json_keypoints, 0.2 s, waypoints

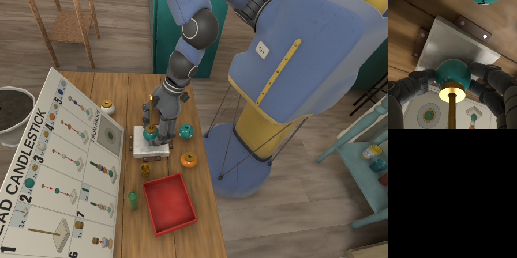R 661 12 60, 34 0 -94, 0 100 0, 47, tips 0 -36 177, 15 34 178, -15 34 178. Camera 862 399 663, -44 -44 -79, -82 54 16
{"arm": {"points": [619.9, 12.3, 172.6, 660.8, -21.3, 59.7, 660.7, 46.1, 59.7], "thumb": [0.0, -35.8, 176.8], "index": [15.2, 34.4, 178.1], "middle": [-15.2, 33.9, 178.2]}}

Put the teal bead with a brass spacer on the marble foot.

{"arm": {"points": [616.7, 12.6, 178.1, 656.5, -23.7, 64.9, 656.9, 48.6, 65.0], "thumb": [0.0, -38.2, 176.8], "index": [15.2, 38.0, 178.1], "middle": [-15.2, 37.5, 178.2]}}
